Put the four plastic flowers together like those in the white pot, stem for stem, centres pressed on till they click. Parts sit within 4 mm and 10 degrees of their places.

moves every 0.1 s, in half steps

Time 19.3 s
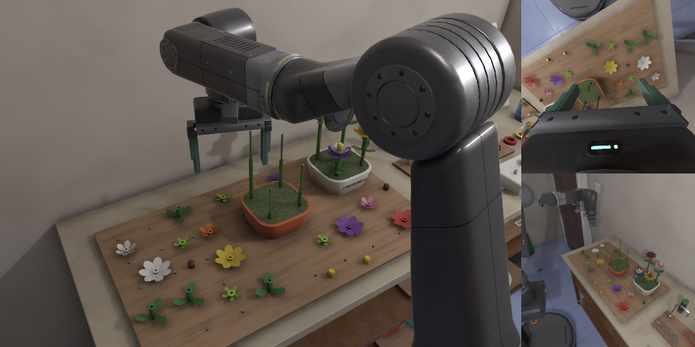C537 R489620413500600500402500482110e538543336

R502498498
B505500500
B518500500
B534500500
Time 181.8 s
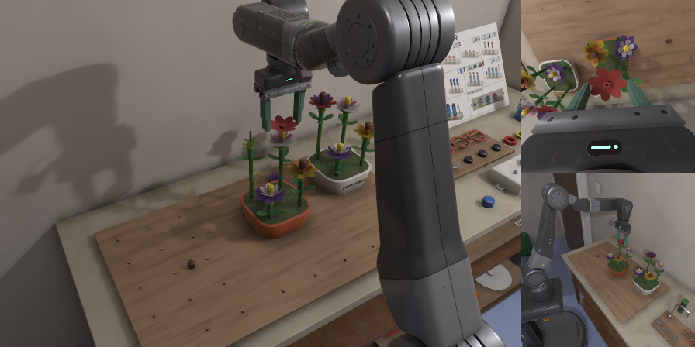C537 R511627462500600500412500452068e540546376

R410484503
R424492503
R450504501
R476510500
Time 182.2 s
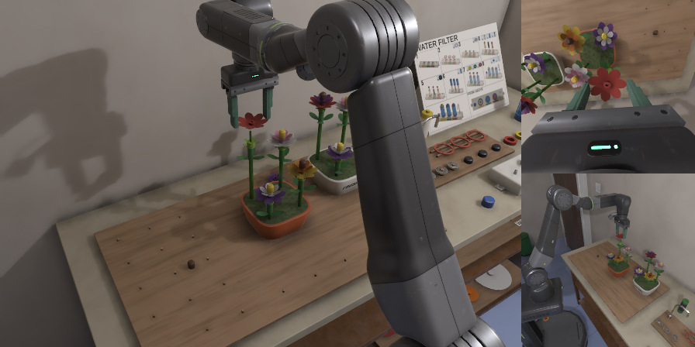C537 R497626462501600500412500452068e532550378

R494506500
hold
R502498498
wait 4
R506498498
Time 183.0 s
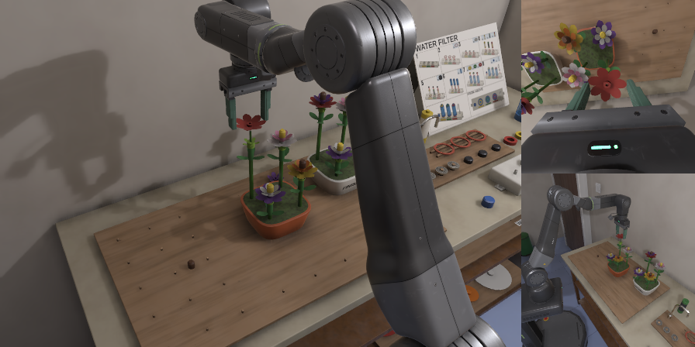C537 R496627463500600500412500452068e531550379

hold
hold
hold
R502504498
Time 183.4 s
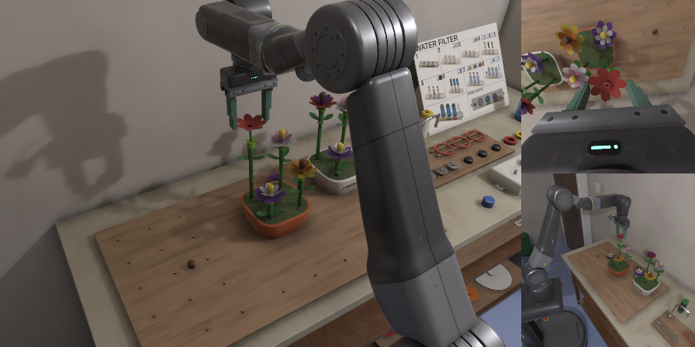C537 R497627463500600500412500452068e532550379

R502508498
R502510498
R502510498
R502510500
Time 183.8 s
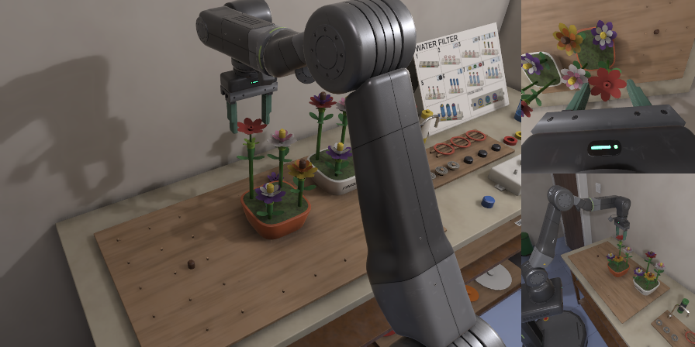C537 R497630463500600500412500452068e531550379

R502510500
R502506498
hold
hold
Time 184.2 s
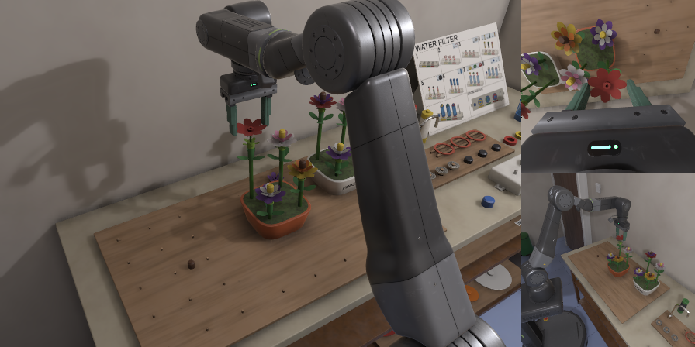C537 R496631463500600500412500452068e531550379

hold
hold
R504512498
R504526498
R502526500
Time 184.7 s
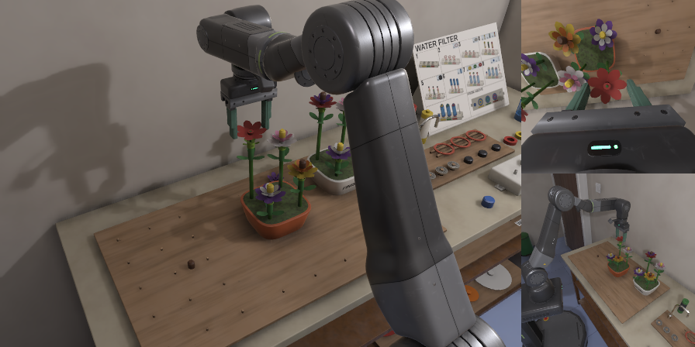C537 R496634462500600500412500452068e531551380

R502518500500502500510
R504508498
hold
hold
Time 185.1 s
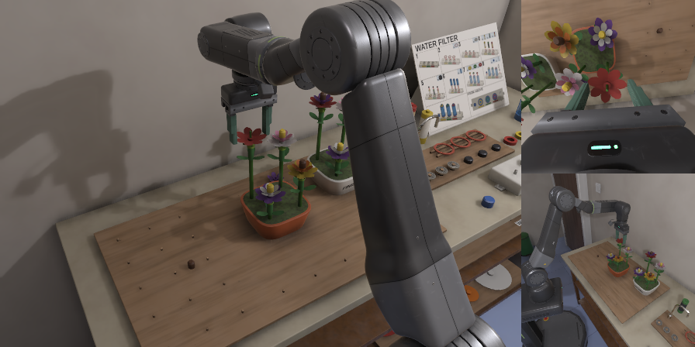C537 R497636463500600500412500453079e531551381

hold
hold
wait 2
R500488504500500500477
R498478514500504500500
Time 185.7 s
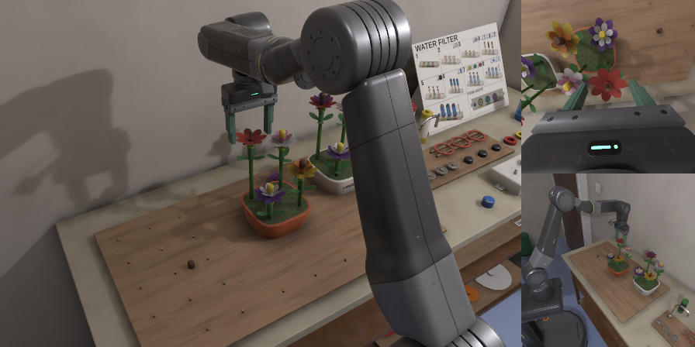C537 R497636463500600500412500453078e531551381

R499480540500516500500
R499490564500526500500
R503510574498532500500
R509524570498536500500
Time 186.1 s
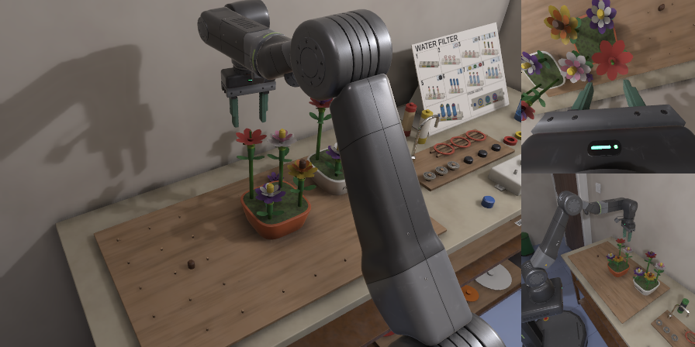C537 R496634476500600499405500470055e528559391

R515538562498536500500
R519546554498536500500
R523552546498536500500
R523556538498536500500
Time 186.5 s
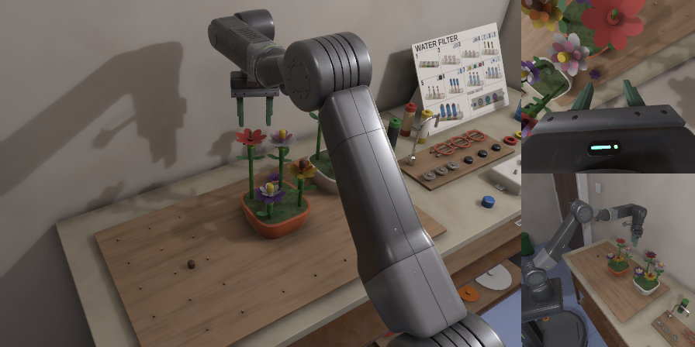C537 R500644488500600497400500497055e526570403

R524558528496536500500
R524560522496534500500
R524560520496534500500
R524560518496536502500
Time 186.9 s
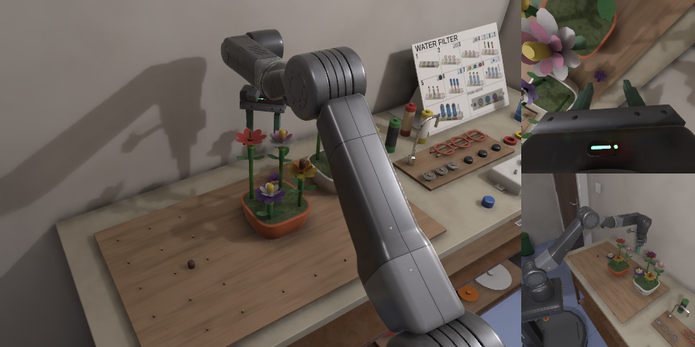C537 R505658494499600493403501524055e527579410

R524562516498536502500
R524566512498536502500
R522568510498536502500
R522572508498534500500
